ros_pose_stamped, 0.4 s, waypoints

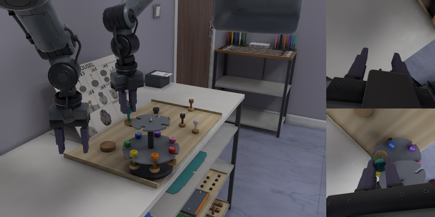R 375 -25 1034, 0 0 -100, -64 -77 0, 22. L 427 208 1001, 0 0 -100, -91 -41 0, 53. Base. Camera -47 820 1420, 31 -87 -38, -94 -34 0
right_pose: {position: {x: 0.3748, y: -0.0252, z: 1.0338}, orientation: {x: -0.940, y: 0.342, z: 0.001, w: 0.000}}
right_gripper: {position: 0.0223}
left_pose: {position: {x: 0.4269, y: 0.2080, z: 1.0014}, orientation: {x: -0.839, y: 0.545, z: -0.001, w: 0.000}}
left_gripper: {position: 0.0530}
base: {forward: 0.0000, left: 0.0000, turn_left: 0.000}

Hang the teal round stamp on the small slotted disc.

right_pose: {position: {x: 0.3525, y: -0.0243, z: 1.0344}, orientation: {x: -0.940, y: 0.342, z: -0.002, w: 0.008}}
right_gripper: {position: 0.0007}
base: {forward: 0.0000, left: -0.0003, turn_left: 0.000}
